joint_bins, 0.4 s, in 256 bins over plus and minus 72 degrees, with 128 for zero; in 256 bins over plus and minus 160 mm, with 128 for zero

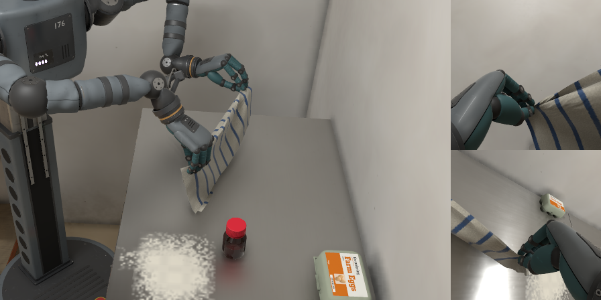R joints 90 3 -96 80 -121 64 -118, 499 124 138, 0 0 -100, 91 41 0, 0, tips 14 38 125, 21 50 125, 4 47 126, -12 47 121, -27 49 109. L joints 47 99 -110 128 -64 -87 142, 359 427 163, 80 36 -47, -43 -19 -88, 0, tips 15 -37 125, 22 -50 125, 4 -49 126, -12 -47 122, -28 -49 109. Torso joints 789. Camera 1247 -625 1010, -52 59 -61, 71 70 8

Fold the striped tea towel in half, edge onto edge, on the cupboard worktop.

128 128 128 128 128 128 128 0 128 128 128 128 128 128 128 128 128 128 128 128 128 128 128 128 128 128 128 128 128 128 1 128 128 128 128 128 128 128 128 128 128 128 128 128 128 128 128
